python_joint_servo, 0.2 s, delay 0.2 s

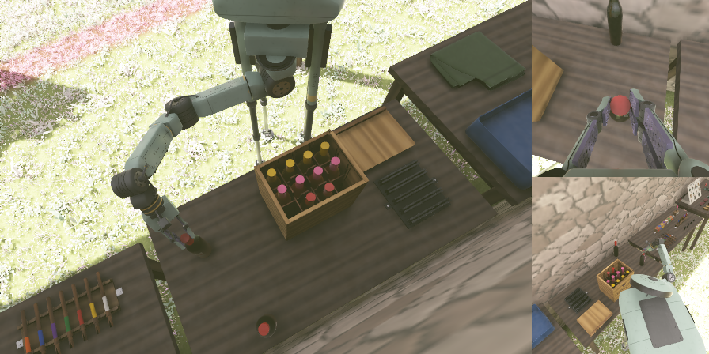R joints 66 86 -62 74 -80 90 -38, 819 -229 973, 38 41 -83, 74 -68 0, 29. Torso joints 614. Base. Camera 960 98 1860, -38 -10 -92, -12 99 -6
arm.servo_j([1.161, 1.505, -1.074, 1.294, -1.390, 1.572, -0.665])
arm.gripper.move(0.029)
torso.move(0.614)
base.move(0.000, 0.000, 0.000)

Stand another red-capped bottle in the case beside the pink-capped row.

arm.servo_j([1.158, 1.522, -1.064, 1.288, -1.381, 1.582, -0.660])
arm.gripper.move(0.000)
